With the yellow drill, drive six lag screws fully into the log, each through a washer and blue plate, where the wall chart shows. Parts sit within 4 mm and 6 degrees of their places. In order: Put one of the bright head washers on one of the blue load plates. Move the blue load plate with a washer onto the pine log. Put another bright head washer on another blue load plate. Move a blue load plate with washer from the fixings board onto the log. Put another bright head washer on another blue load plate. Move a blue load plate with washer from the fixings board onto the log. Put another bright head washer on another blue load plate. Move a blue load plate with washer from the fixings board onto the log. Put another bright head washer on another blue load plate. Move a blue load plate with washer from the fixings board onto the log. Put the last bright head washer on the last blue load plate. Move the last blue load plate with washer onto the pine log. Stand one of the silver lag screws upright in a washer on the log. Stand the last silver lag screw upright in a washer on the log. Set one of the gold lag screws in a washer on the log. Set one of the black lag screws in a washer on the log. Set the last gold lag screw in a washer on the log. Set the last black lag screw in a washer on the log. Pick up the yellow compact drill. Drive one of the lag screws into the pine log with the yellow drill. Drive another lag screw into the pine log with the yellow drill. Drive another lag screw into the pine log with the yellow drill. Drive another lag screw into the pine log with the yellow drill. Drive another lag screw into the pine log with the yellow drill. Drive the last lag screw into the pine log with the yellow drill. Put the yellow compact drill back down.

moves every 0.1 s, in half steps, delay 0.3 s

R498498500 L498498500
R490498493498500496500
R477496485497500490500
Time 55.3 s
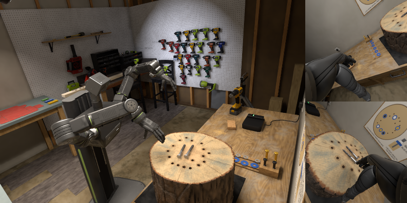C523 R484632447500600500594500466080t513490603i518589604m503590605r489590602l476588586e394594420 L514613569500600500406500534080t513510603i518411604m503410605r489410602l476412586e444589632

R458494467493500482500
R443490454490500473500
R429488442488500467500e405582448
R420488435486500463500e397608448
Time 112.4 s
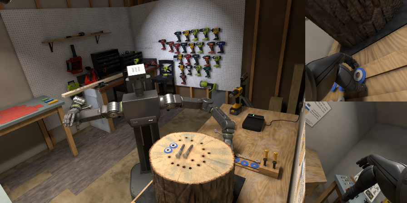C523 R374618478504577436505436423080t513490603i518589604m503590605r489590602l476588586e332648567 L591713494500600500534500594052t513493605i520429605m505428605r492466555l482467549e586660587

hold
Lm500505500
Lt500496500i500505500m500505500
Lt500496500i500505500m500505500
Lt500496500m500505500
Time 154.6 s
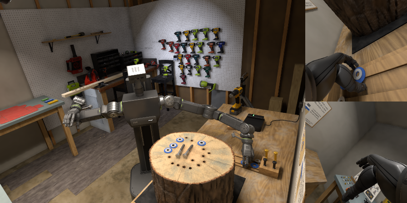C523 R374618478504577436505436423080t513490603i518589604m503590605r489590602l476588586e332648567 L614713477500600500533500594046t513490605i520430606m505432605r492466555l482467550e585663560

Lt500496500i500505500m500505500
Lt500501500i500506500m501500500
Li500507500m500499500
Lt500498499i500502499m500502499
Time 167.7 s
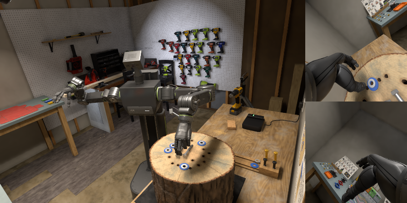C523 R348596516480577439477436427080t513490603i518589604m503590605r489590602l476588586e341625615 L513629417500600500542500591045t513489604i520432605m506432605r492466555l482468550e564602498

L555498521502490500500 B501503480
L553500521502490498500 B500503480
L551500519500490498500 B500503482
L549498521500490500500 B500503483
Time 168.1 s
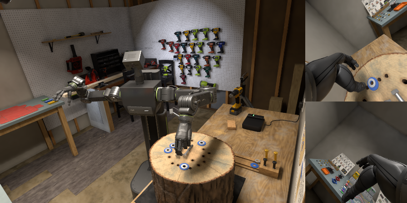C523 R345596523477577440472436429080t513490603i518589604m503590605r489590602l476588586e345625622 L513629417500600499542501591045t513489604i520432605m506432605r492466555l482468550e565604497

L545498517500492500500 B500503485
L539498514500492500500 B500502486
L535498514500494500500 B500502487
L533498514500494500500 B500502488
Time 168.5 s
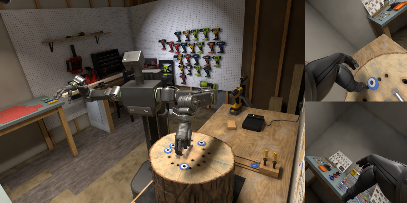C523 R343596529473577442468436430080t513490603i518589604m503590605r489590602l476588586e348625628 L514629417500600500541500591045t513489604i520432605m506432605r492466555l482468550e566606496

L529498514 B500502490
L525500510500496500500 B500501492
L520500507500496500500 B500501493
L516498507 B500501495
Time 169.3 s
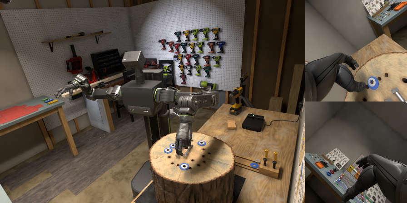C523 R341596536470577443464436432080t513490603i518589604m503590605r489590602l476588586e351625634 L514629417500600500541500591045t513489604i520432605m506432605r492466555l482468550e568609495

hold
L511500511500492500500t500499500
L525502520500484500500t500491499i500504499m500504499r500500499l500499500
L544504531500472500500t500498500i500502500m500502500r499500500
L554506537500466500500t500493500i500504500m500504500
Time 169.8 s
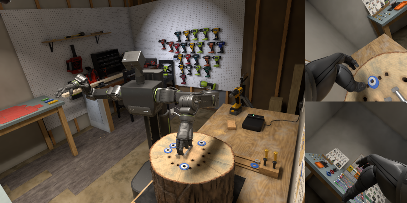C523 R341596536470577443464436432080t513490603i518589604m503590605r489590602l476588586e351625634 L515629417500600500541500591045t513489604i520432605m506432605r492466555l482468550e568609495

L552506535500468500500t501484497i499509499m499508499r500500498l500500499
L542504531500472500500t500498500i500502500m500501500r501500500l500500501
L533504524500478500500t499505500i500499500r500500501
L529504522500480500500
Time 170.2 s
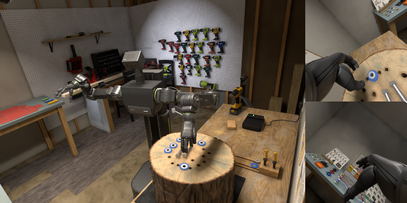C523 R341596536470577443464436432080t513490603i518589604m503590605r489590602l476588586e351625634 L522630422500600499526501597035t513484604i520435605m506435605r491466555l482467549e573612501

L529504522502482500500t500506501
L531504524502480500500e513506521
L534504526502478500500
L536504526500476500500
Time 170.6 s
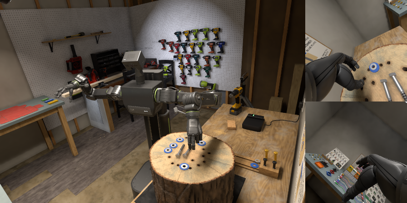C523 R341596536470577443464436432080t513490603i518589604m503590605r489590602l476588586e351625634 L527631425500600499514501599034t512483604i520437605m505436605r491466556l482467550e575614504

L540504529500474498500e520484535
Re500500502 L550504535500468498500e523462551
L561506544500460500500e526448566
L569506550500454500500e524442572
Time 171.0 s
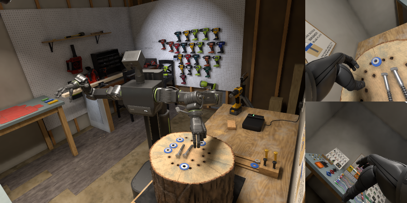C523 R341596536470577443464436432080t513490603i518589604m503590605r489590602l476588586e351625634 L533632430499600500500500600037t513486605i520436605m506436605r491466556l482467550e578613510

L571506552500452500500e518438571
L573508553500452500500e512434573
L575508553502450500500e504424572
L575508553502450500500e496420570
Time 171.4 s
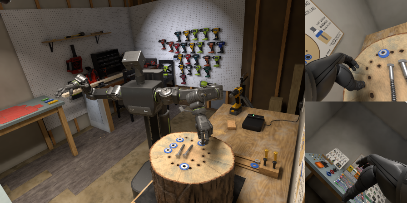C523 R341596536470577443464436432080t513490603i518589604m503590605r489590602l476588586e351625634 L541633436500600499481501598037t513486605i520436605m506436605r491466556l482467550e581607518

L575508553502450498500e488416565
L575508553500452498500e480414563
L575510553500452498500e473414556
L575508553500452500500e469422548
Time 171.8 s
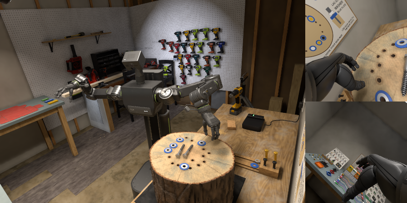C523 R341596536470577443464436432080t513490603i518589604m503590605r489590602l476588586e351625634 L555635446499600500451500587037t513486605i520436605m506436605r491466556l482467550e582592533

L573508553502450500500e473442540
L573508553502450500500
L575510553500450500500
L575514551500450500500
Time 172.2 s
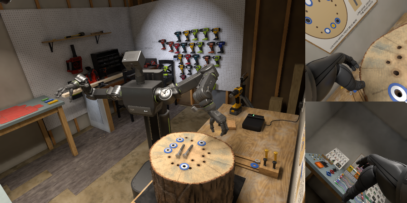C523 R341596536470577443464436432080t513490603i518589604m503590605r489590602l476588586e351625634 L567637454500600499428500570037t513486605i520436605m506436605r491466556l482467550e577579542

L575518549500450500500
L573524547502450500500e492486507
L572528542502450498500e484474497
L570534540502452498500e485476489
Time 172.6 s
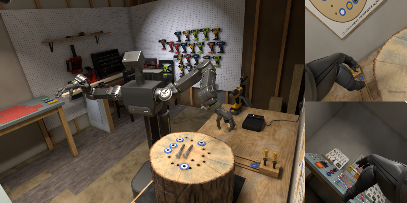C523 R341596536470577443464436432080t513490603i518589604m503590605r489590602l476588586e351625634 L579639463499600499411500547037t513486605i520436605m506436605r491466556l482467550e576576547

L570540538500452498500e491486483
L570544534500450498500
L568550532500450500500e500502468
L566556530500450500500e497500456
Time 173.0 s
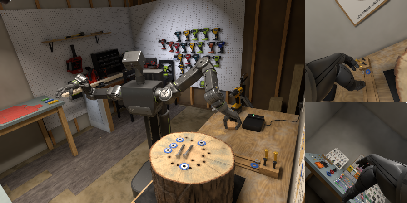C523 R341596536470577443464436432080t513490603i518589604m503590605r489590602l476588586e351625634 L591644470500600500402500520037t513486605i520436605m506436605r491466556l482467550e574573546

L566562528500452498500
L565566524500452498500
L565572522500452498500
L565576520500450498500e512538439
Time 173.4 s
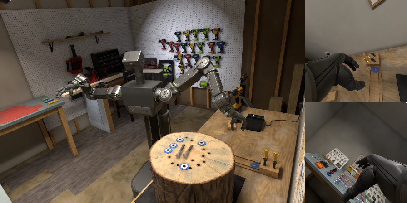C523 R341596536470577443464436432080t513490603i518589604m503590605r489590602l476588586e351625634 L602652476499600500400499491037t513486605i520436605m506436605r491466556l482467550e574574540

L565578520500450498500e508538434
L563580520500450500500
L563582518500452500500
L565596512500454500500
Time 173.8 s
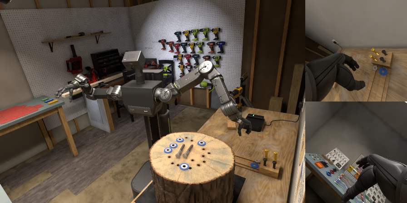C523 R341596536470577443464436432080t513490603i518589604m503590605r489590602l476588586e351625634 L612663479500600500406500467037t513486605i520436605m506436605r491466556l482467550e576578534

L566608504500458498500
L560618496500466498500
L551616487500476498500
L537600484500486498500
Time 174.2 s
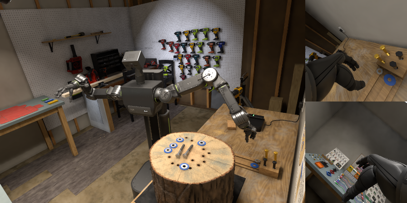C523 R341596536470577443464436432080t513490603i518589604m503590605r489590602l476588586e351625634 L624679482499600500421499439037t513486605i520436605m506436605r491466556l482467550e579592522

L525580483500492498500
L517560485
L511548489
L506532492
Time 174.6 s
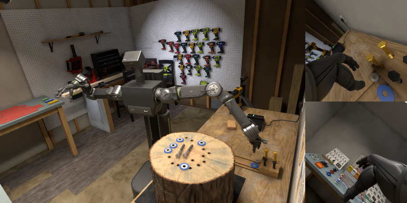C523 R341596536470577443464436432080t513490603i518589604m503590605r489590602l476588586e351625634 L633697481499600500430500428037t513486605i520436605m506436605r491466556l482467550e579610512

hold
hold
L500500500
hold
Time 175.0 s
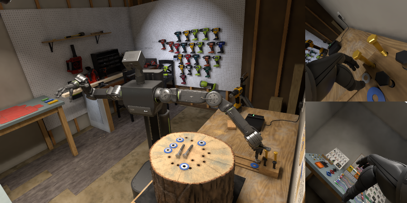C523 R341596536470577443464436432080t513490603i518589604m503590605r489590602l476588586e351625634 L635704479500600500431500428037t513486605i520436605m506436605r491466556l482467550e578617509

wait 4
L496500502
hold
hold
hold
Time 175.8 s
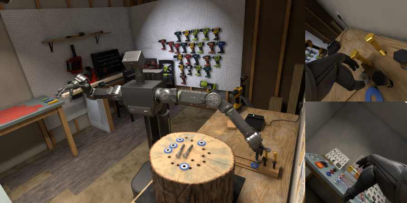C523 R341596536470577443464436432080t513490603i518589604m503590605r489590602l476588586e351625634 L635705479500600500431500428037t513486605i520436605m506436605r491466556l482467550e577618508

L500510502
L500520502
L502528502
L502528500
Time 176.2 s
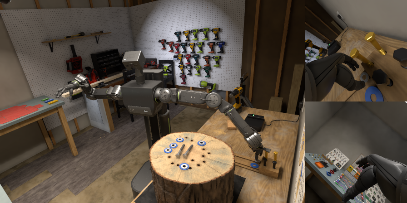C523 R341596536470577443464436432080t513490603i518589604m503590605r489590602l476588586e351625634 L634705479500600500431500428037t513486605i520436605m506436605r491466556l482467550e577618508

L502526500
L502522502
hold
L500506502
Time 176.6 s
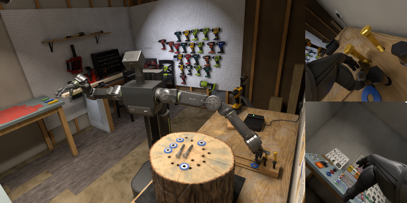C523 R341596536470577443464436432080t513490603i518589604m503590605r489590602l476588586e351625634 L635710479500600500431500428037t513486605i520436605m506436605r491466556l482467550e576622507

hold
hold
hold
Lt500494499i500504500m500504500
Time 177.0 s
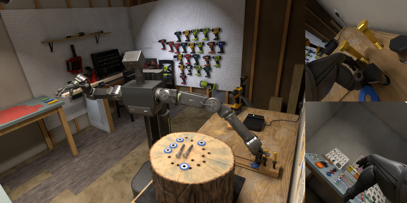C523 R341596536470577443464436432080t513490603i518589604m503590605r489590602l476588586e351625634 L635712479500600500431500428037t513486605i520436605m506436605r491466556l482467550e576624506

Lt500494499
Lt500494500i500504500m500504500
Li500504500m500504500
Lt500497500i500504500m500504500
Lt500496500i500504500m500504500
Lt500501500i500499500m500502500
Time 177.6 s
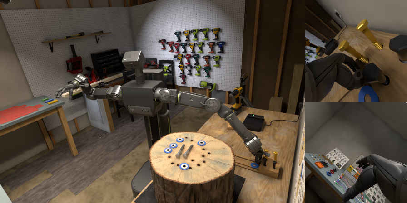C523 R341596536470577443464436432080t513490603i518589604m503590605r489590602l476588586e351625634 L635713479500600500431500428028t513480604i520440605m506439605r491466556l482467550e576625506

Lt500496499i500501500r500500499l500500499
Lt500492498i500503499m500502499r500500497l501500498
Lt500493498
Lt500495499l501500498
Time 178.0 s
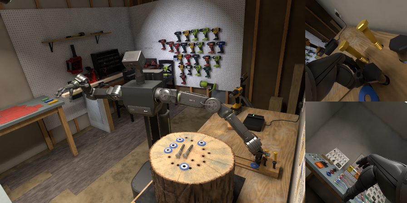C523 R341596536470577443464436432080t513490603i518589604m503590605r489590602l476588586e351625634 L635712479500600500431500428025t513480605i520442605m506442605r491466556l482467550e576625506

Lr500500498l500500498
Lr500500498l500500498
Lt501495499r500500498l500500498
Lt501494499r500499498
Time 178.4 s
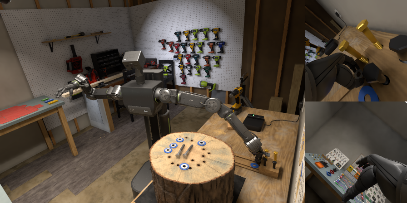C523 R341596536470577443464436432080t513490603i518589604m503590605r489590602l476588586e351625634 L635713479500600500431500428023t513479604i520442605m506442605r491466553l482467548e576625506

Ll500499499
L500496502m500503499l500499499
L498482500r500499499
L492468496
L473466480t501494499
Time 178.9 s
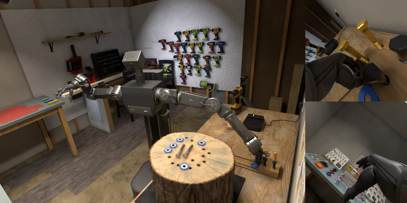C523 R341596536470577443464436432080t513490603i518589604m503590605r489590602l476588586e351625634 L635713479500600500431500428023t513478604i520442605m506442605r491465550l482466546e576625506

L456474463r500500499l501500499
L449488455t501493498i499504499
L451502457
L464514470
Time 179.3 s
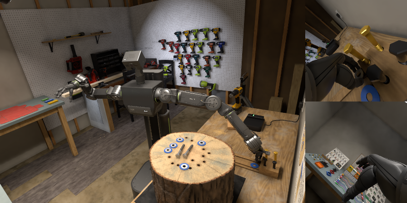C523 R341596536470577443464436432080t513490603i518589604m503590605r489590602l476588586e351625634 L633708477500600500431500428023t513478604i520442605m506443605r492465550l482466545e577620507

L479520483t501493499
L490516493
hold
hold
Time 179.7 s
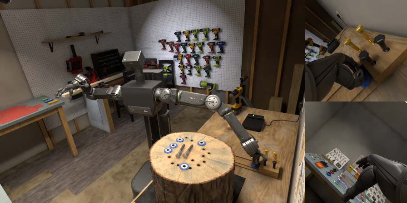C523 R341596536470577443464436432080t513490603i518589604m503590605r489590602l476588586e351625634 L625709470500600500431500428023t513478604i520442605m506443605r492465549l482466544e575623505

hold
hold
Lt500497500i500502500m500502500
Lt500501500i500501500m500501500
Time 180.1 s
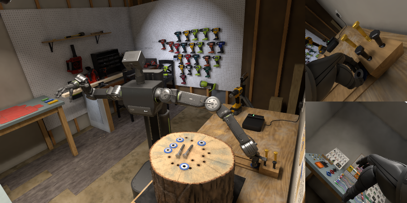C523 R341596536470577443464436432080t513490603i518589604m503590605r489590602l476588586e351625634 L625711469500600500431500428023t513478604i520442605m506443605r492465549l482466544e575624505

Li500499500m500499500
Lt500501500i500498500m500498500
Lt500501500i500497500m500497500
Lt500503500i500496500m500497500
Lt500509500i500491500m500491500r500500502l500500501
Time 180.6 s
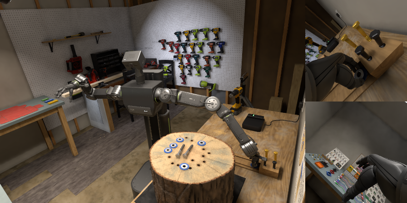C523 R341596536470577443464436432080t513490603i518589604m503590605r489590602l476588586e351625634 L625711469500600500431500428025t513480605i520442605m506442605r492465549l482466544e575624505

Lt500511500i500489500m500489500r500500503l500500503
Li500492500r500500503l500501503
Lr500500503
Ll500500501
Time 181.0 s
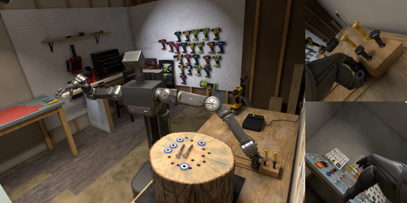C523 R341596536470577443464436432080t513490603i518589604m503590605r489590602l476588586e351625634 L625711469500600500431500428037t513485605i520435605m506436605r492465550l482466545e575624505

Lt500501500r500500502l500500501
L500500502l500500501
L502504502l500500501
L502508502r500501501l500500501
L504508502
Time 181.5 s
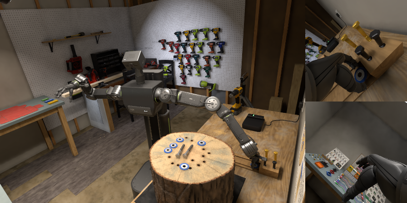C523 R341596536470577443464436432080t513490603i518589604m503590605r489590602l476588586e351625634 L625711469500600500431500428050t513492605i520429605m506429605r492465554l482466548e575624505

L502508502
L502504502r500500501
Lr500500501
hold
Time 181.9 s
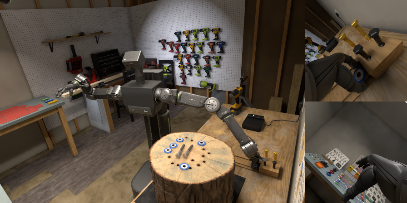C523 R341596536470577443464436432080t513490603i518589604m503590605r489590602l476588586e351625634 L625712469500600500431500428050t513492605i520429605m506429605r492466555l482466549e574625504

Ll501500501
hold
Lt500498500i500503500m500503500l500501501
Lt500495500i500505500m500505500l500501500
Li500505500
Lt500496500i500505500m500505500
Lt500496500i500505500m500505500
